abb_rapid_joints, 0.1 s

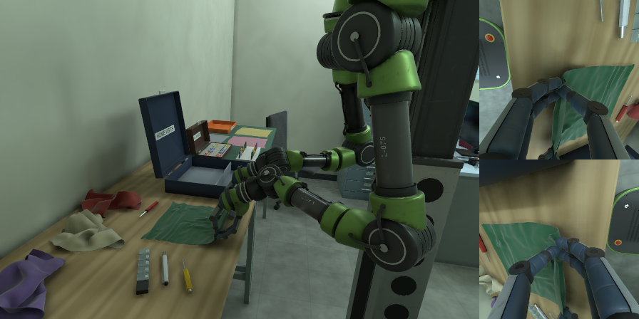R joints -31 -29 122 -40 -44 -133, 397 -119 861, 36 0 -93, -93 -1 -36, 0, tips 0 -7 146, 12 3 147, -12 4 147. L joints -41 -24 120 -47 -53 -124, 398 72 861, 36 0 -93, 93 1 36, 0, tips 0 6 146, 12 -5 147, -12 -5 147. Torso joints 663. Base. Camera 219 847 1356, 15 -94 -31, -98 -18 5
T_ROB_R: MoveAbsJ [-30.7,-28.6,122.5,-39.9,-43.5,-133.2], vmax, fine, tool0;
T_ROB_R: g_MoveTo 0.0;
T_ROB_R: Set_thumb [0.0,-6.9,146.0];
T_ROB_R: Set_index [11.5,3.3,147.0];
T_ROB_R: Set_middle [-11.5,4.4,146.8];
T_ROB_L: MoveAbsJ [-41.4,-23.9,119.5,-47.2,-52.9,-123.6], vmax, fine, tool0;
T_ROB_L: g_MoveTo 0.0;
T_ROB_L: Set_thumb [0.0,5.8,146.1];
T_ROB_L: Set_index [11.5,-4.9,147.0];
T_ROB_L: Set_middle [-11.5,-5.1,147.3];
Set_torso [663.0];
Set_base [0.0,0.0,0.0];

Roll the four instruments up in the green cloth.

T_ROB_R: MoveAbsJ [-31.7,-30.0,122.0,-40.3,-43.6,-131.4], vmax, fine, tool0;
T_ROB_R: Set_thumb [0.0,25.2,124.5];
T_ROB_R: Set_index [11.5,-22.2,132.3];
T_ROB_R: Set_middle [-11.5,-21.0,132.2];
T_ROB_L: MoveAbsJ [-42.6,-25.0,118.9,-47.4,-53.3,-121.8], vmax, fine, tool0;
T_ROB_L: Set_thumb [0.0,-26.6,124.2];
T_ROB_L: Set_index [11.5,20.7,132.7];
T_ROB_L: Set_middle [-11.5,21.1,132.0];
Set_base [-0.1,-0.1,0.0];
